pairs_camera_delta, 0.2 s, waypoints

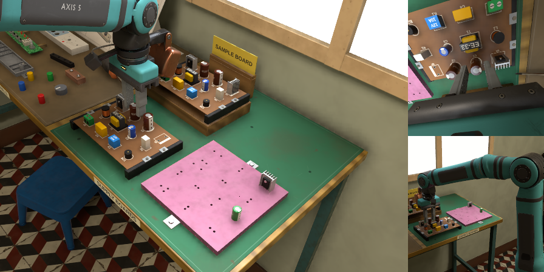R -155 -67 880, -8 77 63, -70 -49 51, 33. Camera 561, 7 -77 -63

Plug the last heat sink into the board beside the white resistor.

position x=+1 y=-8 z=-7 rotation rx=-0.1 ry=+0.0 rz=-0.1
